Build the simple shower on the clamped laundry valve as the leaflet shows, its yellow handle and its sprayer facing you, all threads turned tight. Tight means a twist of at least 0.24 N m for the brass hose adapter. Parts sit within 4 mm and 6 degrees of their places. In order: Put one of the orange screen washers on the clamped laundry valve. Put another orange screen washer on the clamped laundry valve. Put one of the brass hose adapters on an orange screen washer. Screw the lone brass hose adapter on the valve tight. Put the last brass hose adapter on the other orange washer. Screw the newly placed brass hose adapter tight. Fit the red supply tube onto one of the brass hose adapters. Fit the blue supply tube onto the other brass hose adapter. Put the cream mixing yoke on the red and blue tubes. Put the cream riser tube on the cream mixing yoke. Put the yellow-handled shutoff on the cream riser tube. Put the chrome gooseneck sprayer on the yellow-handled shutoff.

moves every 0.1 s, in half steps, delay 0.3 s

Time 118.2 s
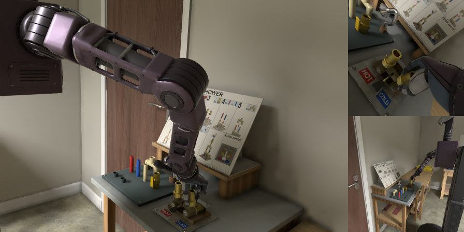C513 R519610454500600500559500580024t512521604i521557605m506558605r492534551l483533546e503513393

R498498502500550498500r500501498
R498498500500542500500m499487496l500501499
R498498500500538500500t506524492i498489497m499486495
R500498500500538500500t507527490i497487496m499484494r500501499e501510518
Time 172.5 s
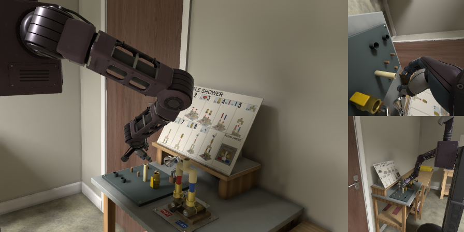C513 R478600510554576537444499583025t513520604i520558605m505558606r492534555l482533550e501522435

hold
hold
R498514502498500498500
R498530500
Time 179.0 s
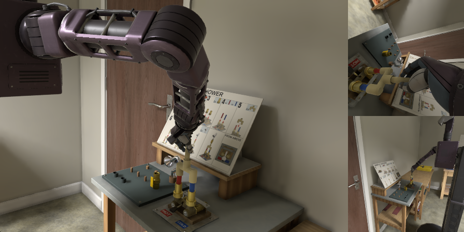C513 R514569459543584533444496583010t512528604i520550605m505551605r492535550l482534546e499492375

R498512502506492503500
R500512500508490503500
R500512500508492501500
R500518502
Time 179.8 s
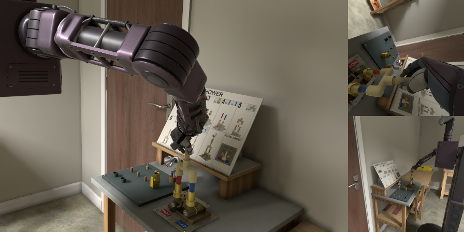C513 R514571459540583539440491579010t512528604i520550605m505551605r492536549l482534545e496500372

R499524504
R499524504498500502500
R499524504
hold
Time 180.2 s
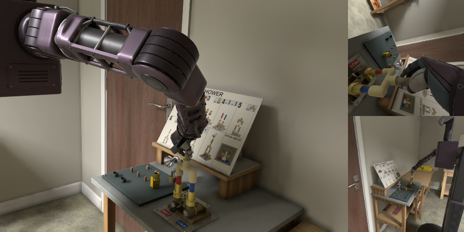C513 R514574459540583540440491579010t511528604i520550605m505551605r492536549l482534545e496501373

hold
hold
R501510504t502505498i500498499
R500500502t500502500i500499500m500499500
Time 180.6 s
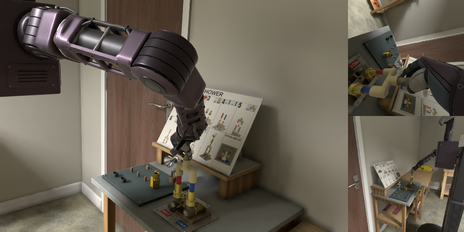C513 R514574459540583540440491579010t511527605i520549605m505551605r492536549l482534545e496502373

R501496504t500499500i500501500m500501500
R499494504t500497500i500504500m500504500
R498484502t500494500i500507500m500506500
R494474499t501492500i500510500m500508500r500499502l500500501
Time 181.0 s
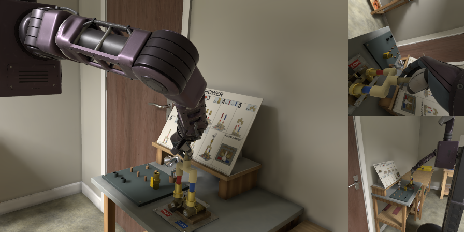C513 R514574459539583539440491579011t511527605i520550605m505551605r492536549l482534545e496502373

R492462497t501494500i500507500m500505500r500498503
R490456496l500500501
R492454497t501500500m501500500r500499503l500500501
R492458497l501498503
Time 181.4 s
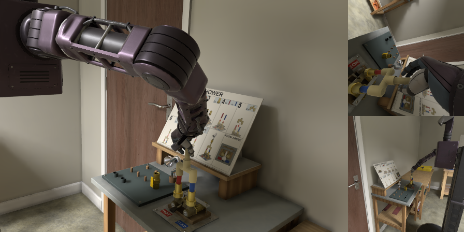C513 R514571459539583539440491579025t511520605i520558605m505559605r492535550l482534545e496500372

R494472499r500500503l501499503
Rl501499503
hold
Rl500500501
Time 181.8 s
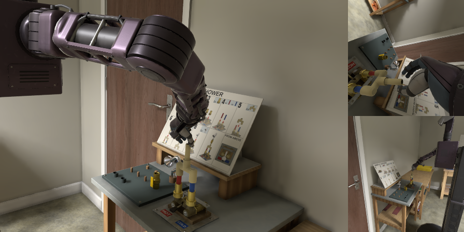C513 R513563458539583539440491579028t512519605i520560605m505559605r492533554l482533548e494497368

hold
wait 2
Re504492503
Re507484507
R497498504e509480507
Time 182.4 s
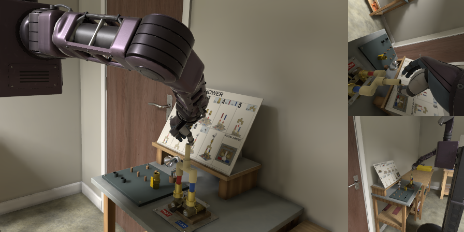C513 R512562458539583539440491579028t512519605i520560605m506559605r492534556l482533550e493496368

hold
hold
hold
hold
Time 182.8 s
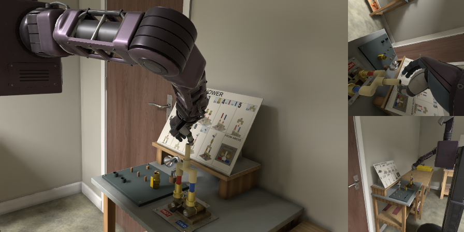C513 R512562458539583539440491579028t512519605i520560605m506559605r492534556l482533550e494494369

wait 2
R493482509t500494500i500506500m500506500
R487468518e500492502
R476478537498498498500e513494518
R465502553
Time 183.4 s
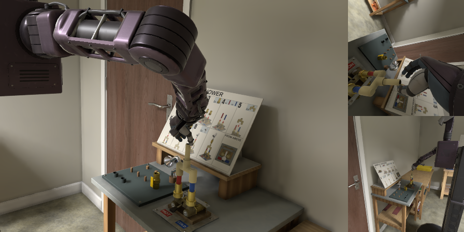C513 R512562458539583539440491579028t512519605i520560605m506559605r492534556l482533550e495493369

R462516563496500497500
R459522567499500496500
R455528568499498496500
R451536569
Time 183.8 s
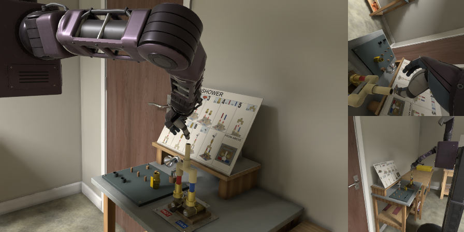C513 R508559466539583539439492579039t512514605i520566605m506565605r492534556l482533550e497492373

R447542579499500496500
R444550588499500494500
R446566587499500494500
R454584574499500496500
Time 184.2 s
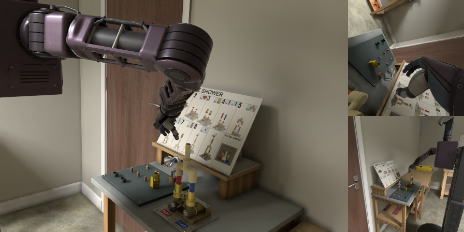C513 R500565479540583538438495578040t512513605i520566605m506565605r492534556l482533550e504498385

R468602550497498495500
R480612527497498493500
R490610511
R496598501500500498500
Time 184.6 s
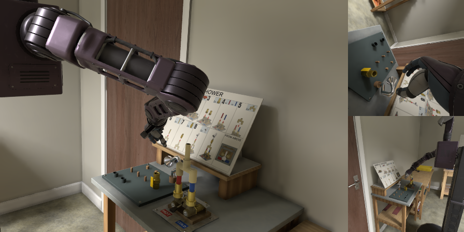C513 R490579495543583537438498578040t512513605i520566605m506565605r492534556l482533550e505516401

R498574500
R498550500
R498524500
R498508500
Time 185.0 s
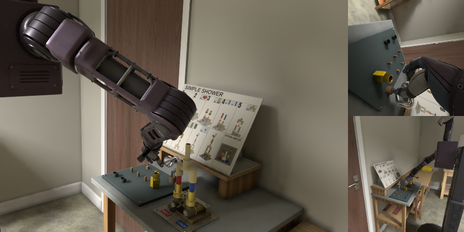C513 R489600497544582536437500578040t512513605i520566605m506565605r492534556l482533550e500530408

hold
hold
R500518500
R500534502
R500542502
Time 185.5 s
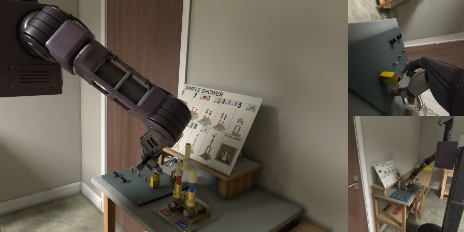C513 R489604497544582536437500578040t512513605i520566605m506565605r492534556l482533550e497534408

R500536502
R498532500
R498524500
R498518500
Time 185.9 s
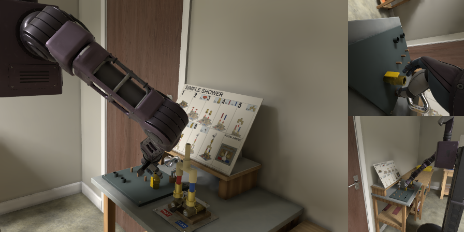C513 R489610497544582536437500578040t512513605i520566605m506565605r492534556l482533550e495537409

R500510502
R500506502
hold
hold
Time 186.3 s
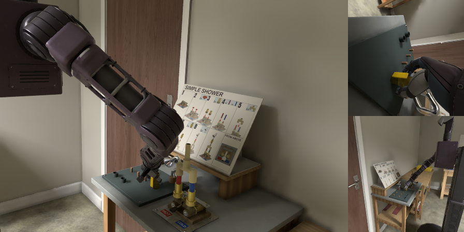C513 R489615497544582536437500578040t512513605i520566605m506565605r492534556l482533550e493540411

hold
Rt500513500i500488500m500489500
hold
Rt500506500i499489500m500489500
Rt501502499i499499499m500500499
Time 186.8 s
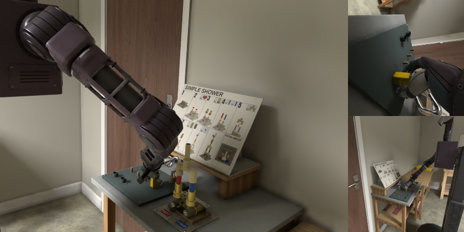C513 R489616498544582536437500578040t512513605i520566605m506565605r492534556l482533550e493541411

R498500500t501508498i499498499m499499499r500500499l500500499
Rt502514496i499497498m499498498r500500497l500500498
R498492500i499495499m500496499l501500498
R498480502i499494499m500495499l501500498
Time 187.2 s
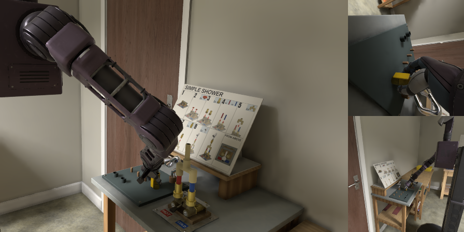C513 R489616498544582536437500578025t512519605i520557606m506557606r492534556l482533550e493541411

R498460502t500509498i499493499r500500498l501500498
R498440502m500494498r500500498l500500498
R502414498502498502500r500500498l500500498
R505394491507494505500
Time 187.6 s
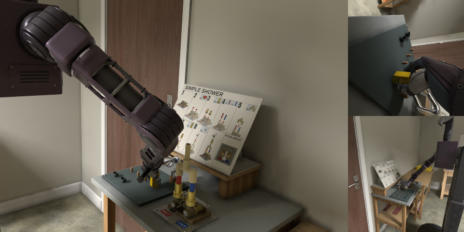C513 R489614497545582536437500578023t513523604i520559606m505558605r492534553l483533548e494540410

R514382478513488510500t500510498m500496499r500500498l500500498
R524384461516484515500
R537392445516484515500
R545402432513488510500r499501498l500501499
